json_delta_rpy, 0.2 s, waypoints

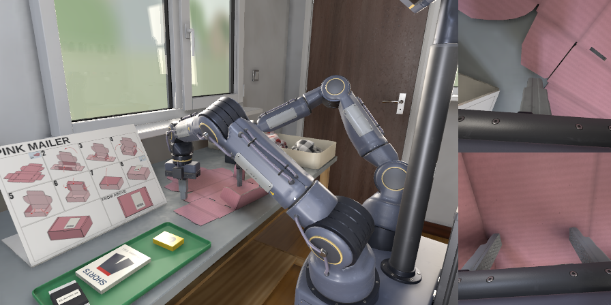R 511 -66 15, 0 0 -100, 100 -1 0, 98. L 609 178 29, -1 0 -100, -88 -47 1, 0. Base. Camera -133 734 447, 66 -70 -28, -72 -69 1

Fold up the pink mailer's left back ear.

{"right": {"position": {"x": -0.5, "y": -0.7, "z": -13.6}, "rotation": {"roll": 0.0, "pitch": 0.0, "yaw": 0.2}}, "left": {"position": {"x": 6.6, "y": 7.2, "z": -10.6}, "rotation": {"roll": 0.2, "pitch": -0.2, "yaw": 1.5}}, "base": {"forward": 0.1, "left": 0.0, "turn_left": 0.0}}
